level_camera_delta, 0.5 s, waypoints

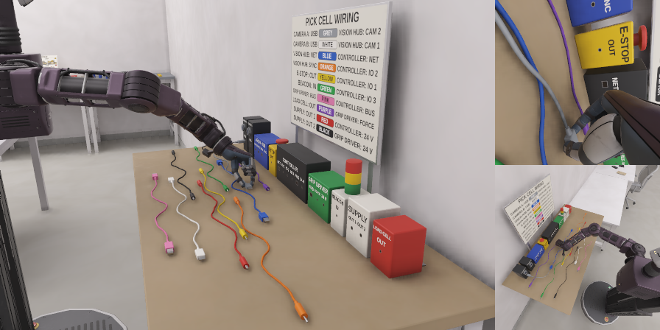R -11 405 1112, 17 81 -56, 96 -1 29, 4, tips 13 28 104, 13 53 106, 5 37 58, -8 34 52, -17 34 47. Base. Camera 417, -1 30 95, 100 2 0

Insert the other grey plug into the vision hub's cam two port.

R497476513500499501496t502517494i503479492m500500496r500500497l500500497 B500500500
